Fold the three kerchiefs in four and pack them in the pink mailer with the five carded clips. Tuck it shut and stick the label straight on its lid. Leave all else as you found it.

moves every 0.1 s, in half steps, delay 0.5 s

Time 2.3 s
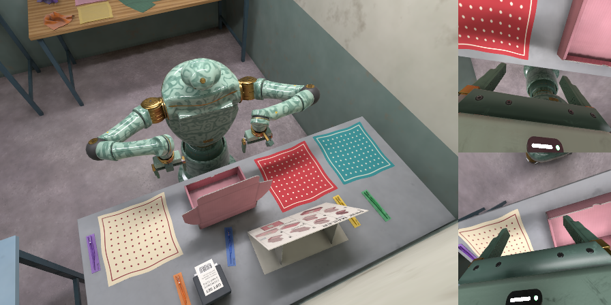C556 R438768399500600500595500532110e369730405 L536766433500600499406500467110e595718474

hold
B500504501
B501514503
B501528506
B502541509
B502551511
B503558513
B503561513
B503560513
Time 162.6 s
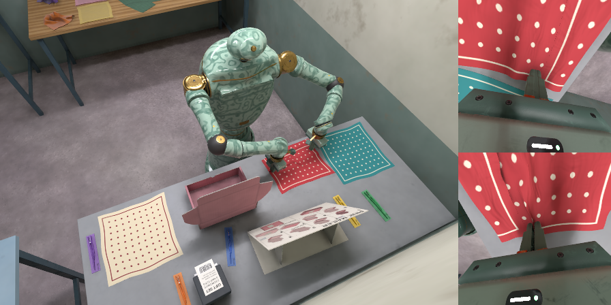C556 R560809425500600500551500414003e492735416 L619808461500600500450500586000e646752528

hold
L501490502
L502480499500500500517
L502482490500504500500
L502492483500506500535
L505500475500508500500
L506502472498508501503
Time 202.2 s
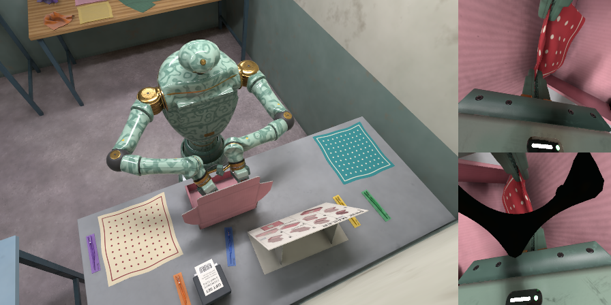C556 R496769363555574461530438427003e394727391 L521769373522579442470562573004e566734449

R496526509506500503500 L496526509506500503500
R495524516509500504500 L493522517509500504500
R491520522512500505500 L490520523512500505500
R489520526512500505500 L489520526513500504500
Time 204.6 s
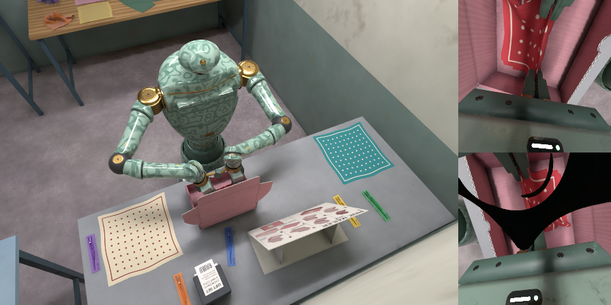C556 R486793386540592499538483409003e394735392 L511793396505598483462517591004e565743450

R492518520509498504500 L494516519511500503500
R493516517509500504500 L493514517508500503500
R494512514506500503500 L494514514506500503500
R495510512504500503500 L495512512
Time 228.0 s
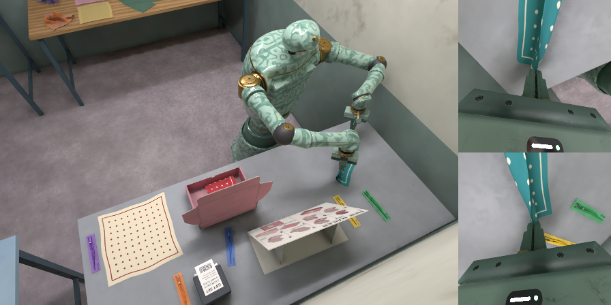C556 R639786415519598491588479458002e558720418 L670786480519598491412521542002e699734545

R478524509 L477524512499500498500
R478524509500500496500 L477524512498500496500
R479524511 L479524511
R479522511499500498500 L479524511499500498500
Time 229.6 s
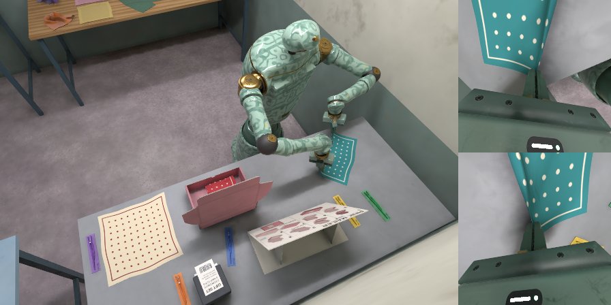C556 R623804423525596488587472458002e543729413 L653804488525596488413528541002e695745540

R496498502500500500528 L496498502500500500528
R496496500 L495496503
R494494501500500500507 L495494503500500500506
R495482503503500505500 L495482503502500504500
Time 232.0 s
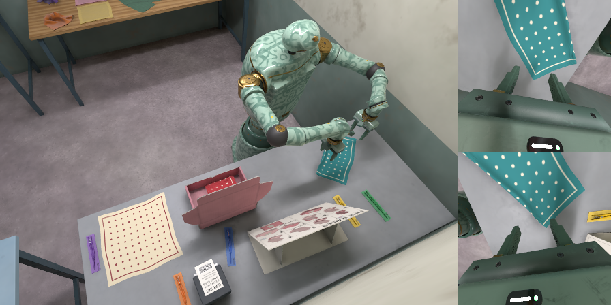C556 R626781434507600502550498413060e553718416 L674781465494600496450500587060e696737537

hold
R506504515500512496503 L497506486499512498503
R512510532502524490505 L493510470499524498504
R515516537503528487500 L492514463501530497500
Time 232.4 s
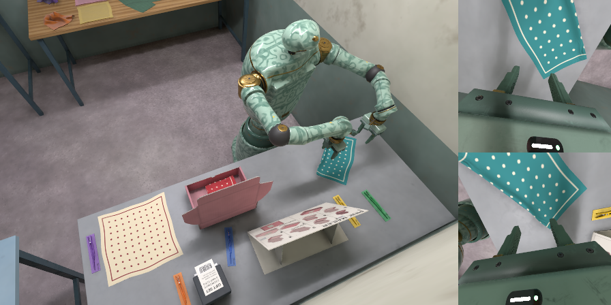C556 R627781436506600503544500410060e555718417 L678781461493600497455500589060e695737533

R516514535503528489500 L492514466501530497503
R515514533503528489500 L491516469499530498500
R516516530503530489504 L491516473499530498500e478522471
R516518526503530487500 L488518477498530496500
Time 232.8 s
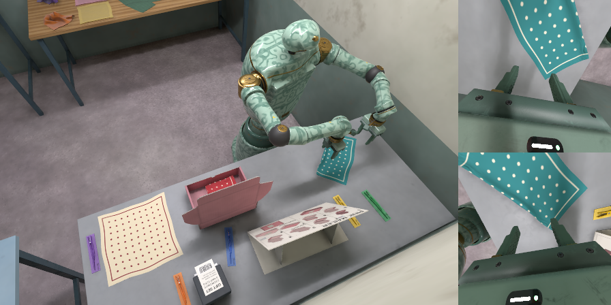C556 R628782437508600503539499408065e555719417 L678782459494600497460500592064e694737532

R516518523503528487500 L487518480498528496503
R517518520502528490500 L487518484499528498500
R517518516502528490500 L485518488499528498500
R518520513500526491500 L481520490499526498500
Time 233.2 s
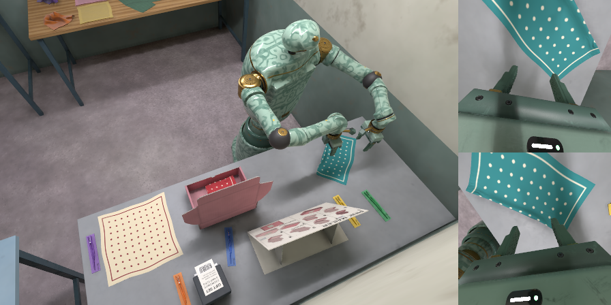C556 R631785444517599502519499402069e556724417 L677785452495600499481500598067e690740524

R518520513500526491500 L478520489499524498500
R518522513498526492500 L478522489499524498500
R517524511498526492500 L482522491499526498500
R515524508498524492500 L485524492499526498500
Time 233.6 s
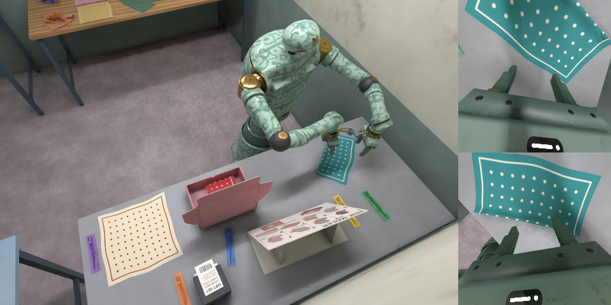C556 R635790449525597499496500400069e558731418 L674790448496600500505500600070e685744519

R512524505498524492500 L488524495499524498500
R506524503498520492500 L492526497500520500500
R504524503499512494500 L496528500500514500500
R502524499501506497500 L499530498
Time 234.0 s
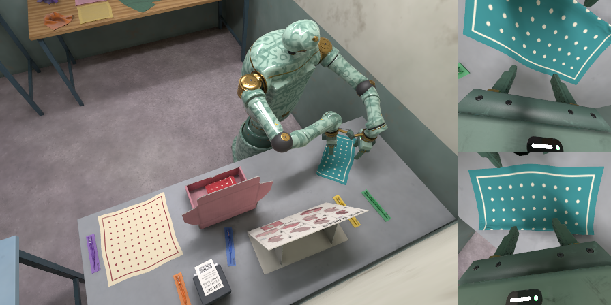C556 R639794451530595492477499403069e561735420 L669794446498600501523500597070e682748516

R500524500500502500500 L500528500
R498516501 L500518500
R498506501
hold
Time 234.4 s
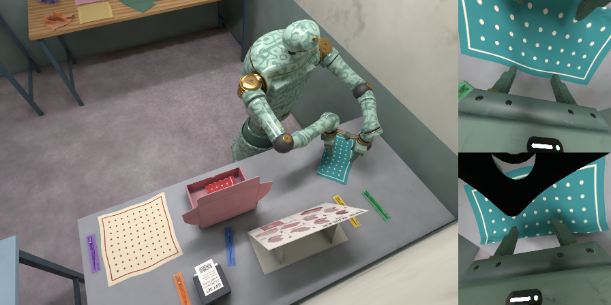C556 R641800452533593487464500407069e562740422 L668800445498600501537500593070e679752515

hold
R496512497 L500510500
R491522496 L500520500
R492522497 L498522501
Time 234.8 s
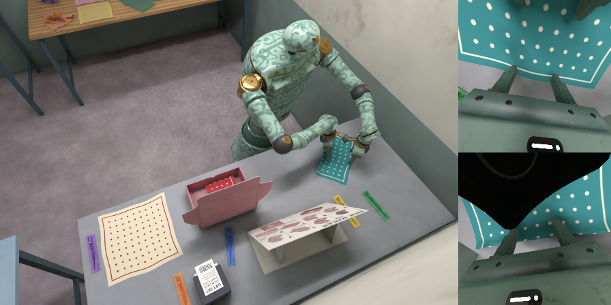C556 R641803452533593487463500407069e563742423 L668804445498600501538500593070e678754516

R497516499 L500516500
R500512500 L500512500
R500510500 L500508500
L498506501
hold
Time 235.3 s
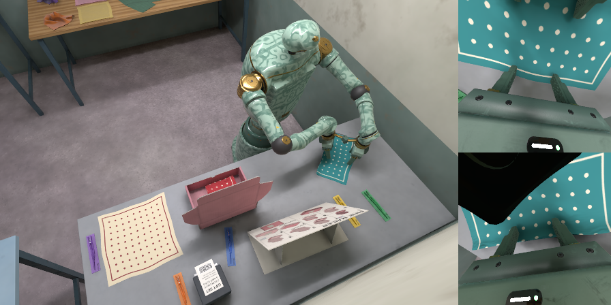C556 R640806451533593487463500407069e561744422 L668807445498600501538500593070e678755516

hold
R500506500500500500490 L498506501500500500490
R500506500502500499490 L498506501500500500490
R500506500502500499495 L500506500500500500496
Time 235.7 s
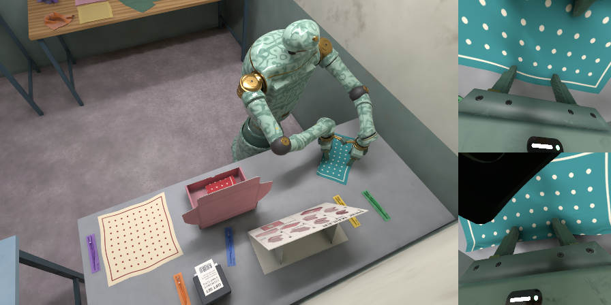C556 R640808451533593486463500407069e561745423 L668808445498600501537500593070e677756516

hold
hold
R500506500501500502500
hold
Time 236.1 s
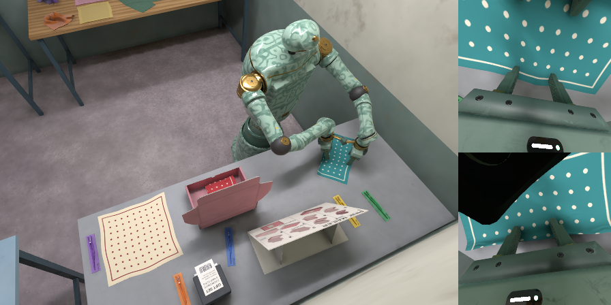C556 R640808451534593486463500407059e561745423 L668808445499600501537500593060e677756516

hold
hold
hold
hold
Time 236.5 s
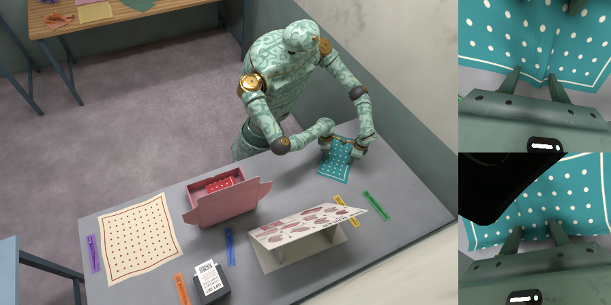C556 R640808451534593486463500407056e561745423 L668808445499600501537500593056e677756516

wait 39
R498506501500500500490 L500506500500500500490
R498506501500500500490 L500506500500500500490
R500506500503500501496 L498506501501500502490
L498506501501500502496
R500506500500500500497
R500506500500500500500 L500506500500500500497
hold
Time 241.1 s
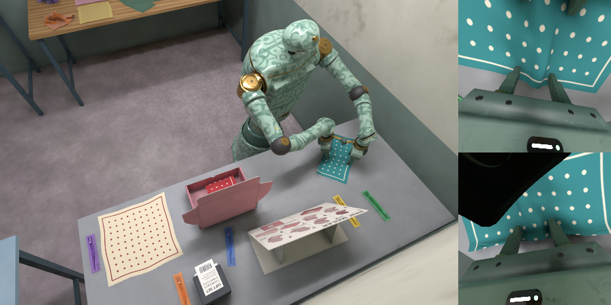C556 R640808451534593486463499407047e561745423 L668808445499600501537500593046e677756516

hold
R500506500501500502490 L501506502500500500490
R500506500501500502490 L500506500500500500490
R500506500500500500497 L500506500500500500497
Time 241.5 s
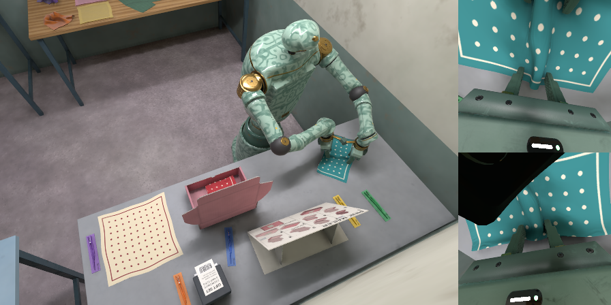C556 R640808451534593486463500407040e561745423 L668808445499600501537500593043e677756516

hold
hold
hold
R500506500501500502490 L501506502501500502490
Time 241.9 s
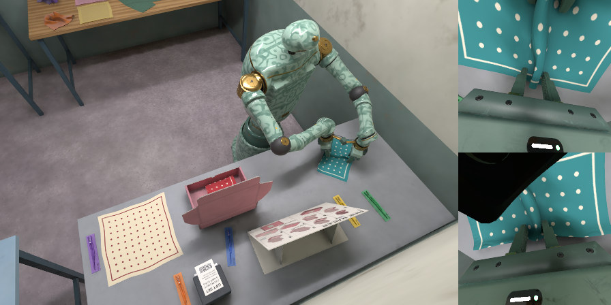C556 R640808451533593486463500407030e561745423 L668808445499600501537500593030e677756516

R500506500501500502490 L501506502501500502490
R500506500500500500497 L501506502500500500497
hold
R500506500500500500497
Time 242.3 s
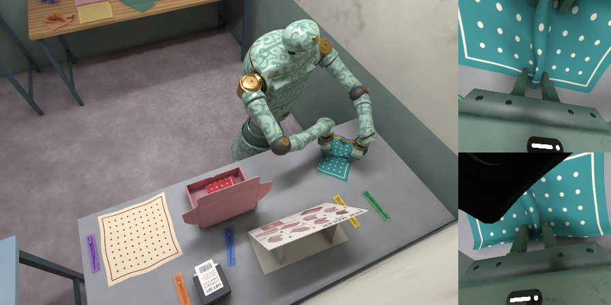C556 R640808451534593486463500407027e561745423 L668808445499600501537500593027e677756516

hold
R500506500501500502494 L501506502500500500493
R500506500501500502494 L501506502500500500493
L501506502500500500495
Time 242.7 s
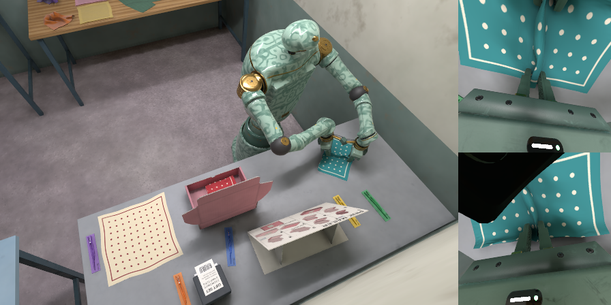C556 R640808451534593486463500407015e561745423 L668808445499600500537500593015e677756516

hold
hold
hold
hold
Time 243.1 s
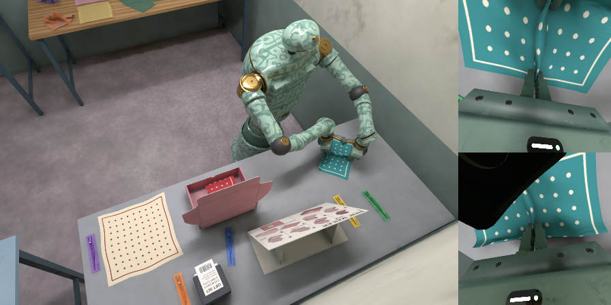C556 R640808451533593486463500407005e561745423 L668808445499600500537501593006e677756516

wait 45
R499500503 L501500502
R499494503 L501492502
R500486500500500500495 L500484500
R500480500 L500480500
R498476501 L500478500
R500476500 L501476502
R500474500 L501474502
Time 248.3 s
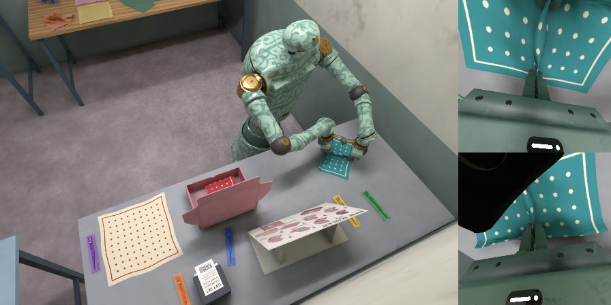C556 R640808451533593486463500407004e561745423 L668808445499600500537500593003e678756516

R498472501 L500472500
R498468501 L500468500
R500466500 L500464500
R500462500 L500462500
